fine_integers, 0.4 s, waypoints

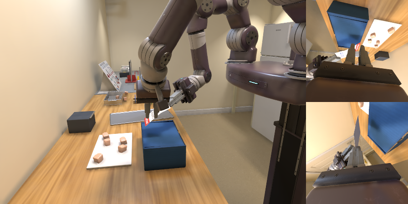R 425 -13 204, 75 56 -34, -42 0 -91, 0. L 502 87 207, 3 -50 -86, 100 0 3, 16. Base. Camera 545 671 423, -8 -95 -29, -99 9 -4
42517,-1325,20379,-16156,10862,-4502,12,50212,8685,20688,19263,19002,-4845,1597,0,0,0

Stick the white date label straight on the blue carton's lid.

42620,-2120,15597,-16146,10837,-4527,42,50006,6190,19491,19253,18983,-4807,1597,5,4,1
